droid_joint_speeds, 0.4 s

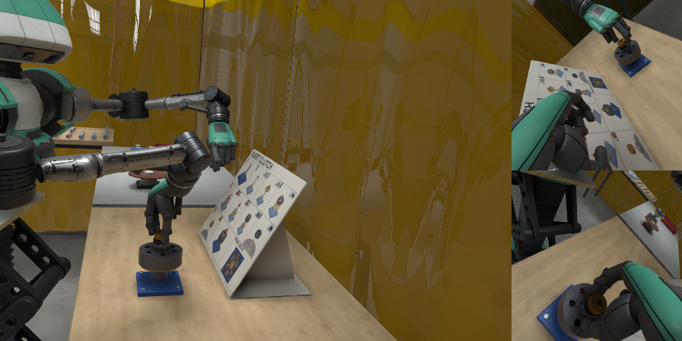R joints 80 56 -76 99 118 -85 -78, 417 -169 986, 0 0 -100, -48 88 0, 41, tips 15 21 124, 24 73 125, 7 81 127, -10 40 66, -21 39 60. L joints 92 50 -77 90 112 -72 -42, 519 143 1062, 0 0 -100, -19 98 0, 24, tips 16 -20 107, 16 -74 107, 6 -44 74, -10 -40 66, -21 -39 60. Torso joints 284. Base. Camera 532 -1152 1337, 8 98 -20, 99 -6 9

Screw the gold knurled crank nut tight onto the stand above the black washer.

[0.00, -0.07, 0.00, 0.00, -0.02, 0.02, 0.06, 0.60, 0.000, 0.000, 0.000, 0.000, 0.000, 0.000, -0.003, -0.015, -0.003, 0.000, 0.000, 0.000, 0.000, 0.000, 0.000, 0.00, 0.00, 0.00, -0.01, 0.00, 0.00, -0.01, 0.76, 0.000, 0.000, 0.000, 0.000, 0.000, 0.000, 0.000, 0.000, 0.000, 0.000, 0.000, 0.000, 0.000, 0.000, 0.000, 0.000, 0.001, 0.000, 0.000]
